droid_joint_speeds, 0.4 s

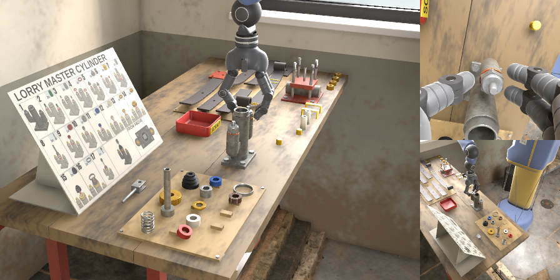R joints 112 39 -120 111 -71 13 -11, 706 -223 119, -5 0 -100, -98 17 5, 38, tips 0 -31 176, 15 30 178, -15 30 178. Torso joints 684. Base. Camera 775 1106 629, 2 -91 -41, -100 -3 2

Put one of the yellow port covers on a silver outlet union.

[0.13, 0.13, 0.07, 0.22, -0.11, 0.02, 0.20, 0.81, 0.000, 0.010, 0.000, 0.000, -0.009, 0.000, 0.000, -0.014, 0.000, 0.000, 0.000, 0.000, 0.000]
